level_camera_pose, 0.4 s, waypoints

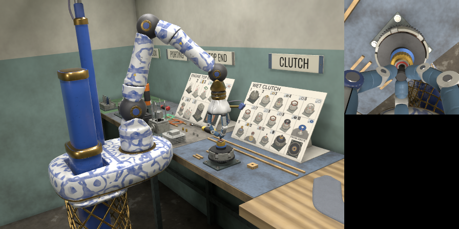R 163 448 1271, 0 100 0, -70 0 -71, 11, tips 0 -15 145, 12 7 145, -10 6 145. Base. Camera 580, -2 27 96, 100 8 0
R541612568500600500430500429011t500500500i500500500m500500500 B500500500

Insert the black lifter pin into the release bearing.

R541614568500600500430500429000t500506498i492496496m507496496
